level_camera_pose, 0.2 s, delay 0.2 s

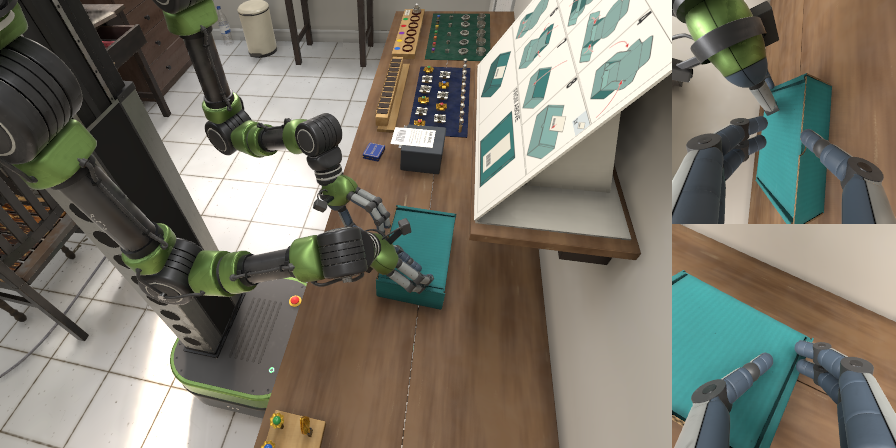R 106 694 453, 72 70 0, 23 -24 -94, 24, tips 0 -21 145, 12 20 147, -12 20 147. L 23 668 551, 63 48 -61, -51 85 14, 36, tips 0 27 146, 12 -26 147, -12 -26 147. Base. Camera 1581, -7 76 65, 100 9 0
R526673363572570500523476406024t500500500i500500500m500500500 L506667388563548439449585514036t500500500i500500500m500500500 B500500500

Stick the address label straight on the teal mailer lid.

R526667363571570499523476406025t500499500
